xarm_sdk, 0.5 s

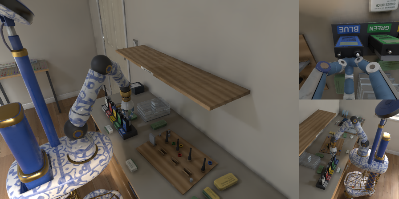R 413 179 139, 0 1 -100, 53 85 1, 0, tips 0 -5 145, 4 3 145, -5 3 146. Base. Camera 14 -806 915, 43 74 -51, 86 -52 -2
arm.set_servo_cartesian([413.4, 178.9, 139.4, 179.6, -0.1, 148.0])
arm.set_gripper_position(0)
arm.move_thumb(0.0, -4.6, 144.9)
arm.move_index(3.9, 3.4, 145.3)
arm.move_middle(-5.2, 2.9, 145.6)
base.move(0.0, 0.0, 0.0)

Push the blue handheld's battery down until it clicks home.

arm.set_servo_cartesian([414.0, 177.0, 146.8, 179.9, -0.1, 148.2])
arm.set_gripper_position(131)
arm.move_thumb(0.0, 1.0, 136.9)
arm.move_index(-7.1, -4.0, 131.4)
arm.move_middle(6.9, -4.0, 131.7)
base.move(-0.1, -0.1, 0.0)
